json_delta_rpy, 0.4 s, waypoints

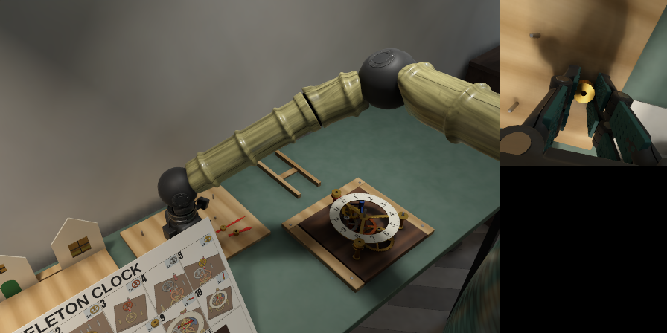R 770 124 35, 0 0 -100, -99 -10 0, 20. Base. Camera 80 381 918, 65 -41 -64, -56 -83 -3

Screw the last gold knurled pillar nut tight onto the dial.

{"arm": {"position": {"x": -4.6, "y": -14.8, "z": 117.5}, "rotation": {"roll": 0.0, "pitch": 0.2, "yaw": 14.6}, "grip": 0.12}, "base": {"forward": 0.1, "left": 0.0, "turn_left": 0.0}}
